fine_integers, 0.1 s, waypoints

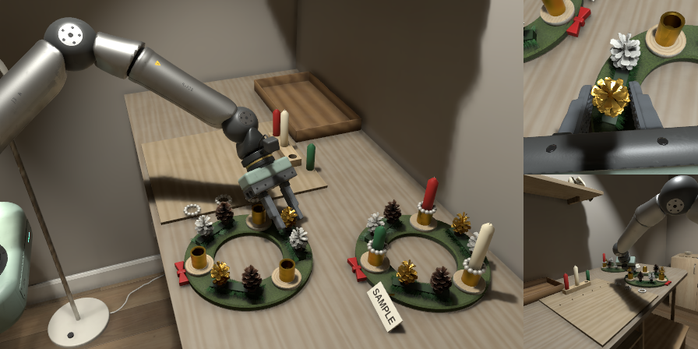R 671 -92 947, 23 -71 -67, -95 -31 1, 37. Camera 387 -767 1572, 26 78 -57, 94 -33 -1
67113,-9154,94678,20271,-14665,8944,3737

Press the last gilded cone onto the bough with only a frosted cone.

67101,-9138,93532,20279,-14669,8942,2381
